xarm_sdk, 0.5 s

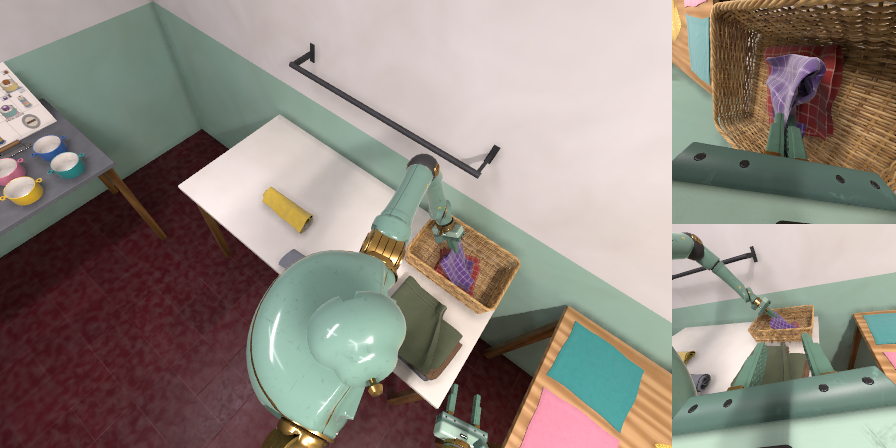R 384 48 344, 0 98 -21, 100 0 1, 48. L 303 600 119, 61 -16 -77, -75 20 -63, 3. Base. Camera 50 -168 1288, -17 49 -86, 91 42 6
right.set_servo_cartesian([383.8, 47.6, 343.5, 177.9, -77.9, 92.0])
right.set_gripper_position(374)
left.set_servo_cartesian([303.1, 600.5, 119.4, -140.6, 0.1, -105.1])
left.set_gripper_position(21)
base.move(0.0, 0.0, 0.0)

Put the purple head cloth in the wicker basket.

right.set_servo_cartesian([383.6, 47.6, 343.6, 177.8, -77.9, 92.1])
left.set_servo_cartesian([299.6, 600.7, 116.1, -141.5, 0.2, -105.0])
left.set_gripper_position(7)
base.move(0.2, -0.1, 0.0)
